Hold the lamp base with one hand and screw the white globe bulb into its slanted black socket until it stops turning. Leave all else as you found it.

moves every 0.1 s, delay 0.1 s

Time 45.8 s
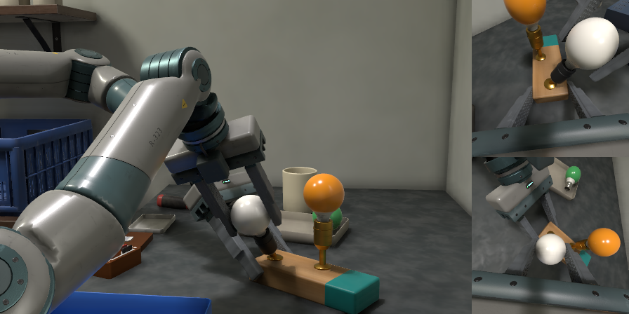C510 R506565450538582542592470477059e446551356 L514587460555568451433500425072e417511546

hold
R499499499
R499499499500500500515
hold
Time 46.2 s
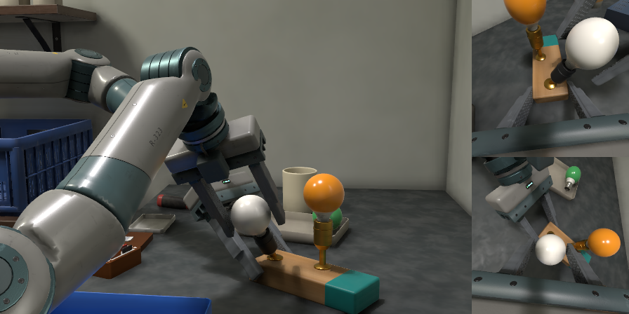C510 R506565450538582542592470477083e446551356 L514587460555568451434500425072e417511546

hold
hold
R499497499 L499499498500500500508
R497493497501500500500
R495487494 L499499499500500500528
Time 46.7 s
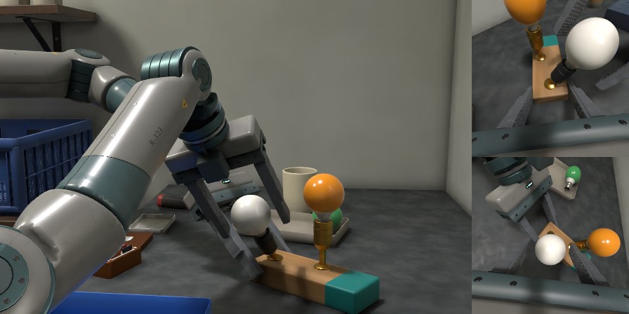C510 R506565450538582542592470477085e446551356 L514587460555568451433500425072e417511546

R490478489501501499500
R485470484502501498500 L498497499
R481464480505500495500 L496494500
R479463476508500493500 L493490503
